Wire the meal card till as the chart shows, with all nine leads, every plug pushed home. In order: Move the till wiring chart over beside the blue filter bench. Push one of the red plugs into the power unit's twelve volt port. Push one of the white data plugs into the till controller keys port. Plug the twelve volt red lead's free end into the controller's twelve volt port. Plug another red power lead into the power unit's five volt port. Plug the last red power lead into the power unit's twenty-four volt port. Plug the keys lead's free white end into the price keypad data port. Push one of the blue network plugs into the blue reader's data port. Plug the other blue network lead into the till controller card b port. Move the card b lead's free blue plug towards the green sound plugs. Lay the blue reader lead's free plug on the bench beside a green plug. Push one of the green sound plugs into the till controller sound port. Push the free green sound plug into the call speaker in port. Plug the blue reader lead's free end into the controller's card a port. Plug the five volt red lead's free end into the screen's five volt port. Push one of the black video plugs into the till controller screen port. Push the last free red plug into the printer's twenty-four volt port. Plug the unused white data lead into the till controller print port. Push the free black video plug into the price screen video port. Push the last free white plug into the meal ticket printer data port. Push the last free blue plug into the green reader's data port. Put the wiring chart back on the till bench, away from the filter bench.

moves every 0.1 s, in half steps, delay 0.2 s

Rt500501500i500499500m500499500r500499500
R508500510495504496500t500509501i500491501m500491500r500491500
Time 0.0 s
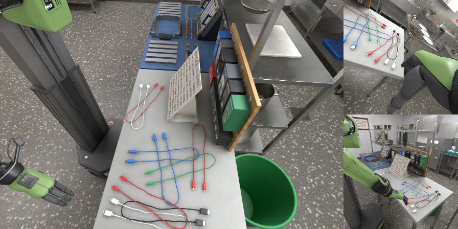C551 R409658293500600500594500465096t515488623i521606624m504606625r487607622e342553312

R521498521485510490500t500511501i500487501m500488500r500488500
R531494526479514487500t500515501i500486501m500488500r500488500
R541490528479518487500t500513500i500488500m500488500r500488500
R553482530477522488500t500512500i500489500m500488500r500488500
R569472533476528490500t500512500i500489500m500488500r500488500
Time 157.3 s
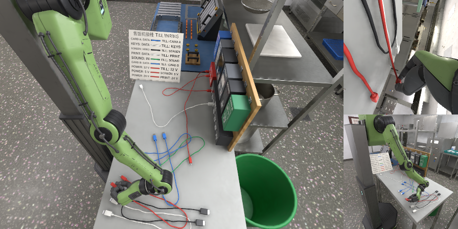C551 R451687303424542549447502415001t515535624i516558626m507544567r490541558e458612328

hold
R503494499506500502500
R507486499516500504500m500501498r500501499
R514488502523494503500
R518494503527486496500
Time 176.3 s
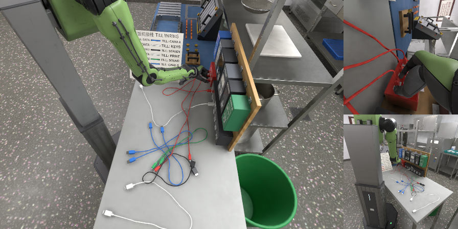C551 R563682468578562496505500600011t515528624i515566625m506543574r490541566e476620401

R480466434516504482500
R484466414519504478500
R485466402519502477500
R486468400519498477500
R484468399517494478500
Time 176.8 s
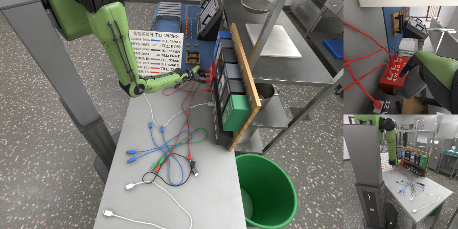C551 R558673453586551501506487599017t515524624i515570625m506544574r490541566e464623380

R481466401513488477500
R477466401510484480500
R475468401509480484500
R475470401506474485500
R475472401501470488500
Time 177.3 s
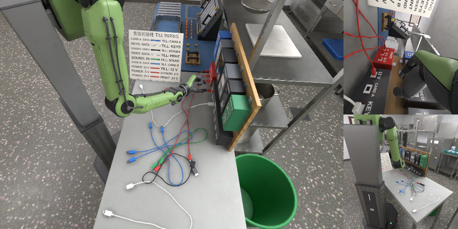C551 R552663426593533516492474596018t515524624i515570625m506544574r490541566e461616350

R475470401498466491500
R475468401495460496500
R479466402492456500500
R483462403490454505500
R485460410486452511500
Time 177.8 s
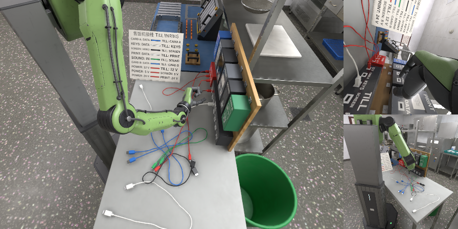C551 R545655403587527542464475590018t515524624i515570625m506544574r490541566e469599327

R488458419484454512500
R493460431483456514500
R499462441483462514500
R498466449486466513500
R496470457488472513500
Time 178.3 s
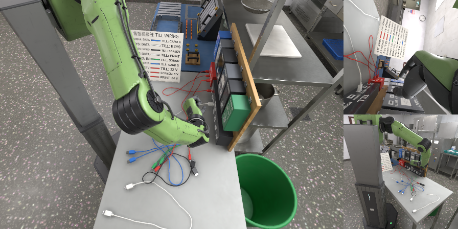C551 R540644380558541571430480569018t515524624i515570625m506544574r490541566e491570313

R496480470491480510500
R498490487
hold
R500500500500500500500
hold
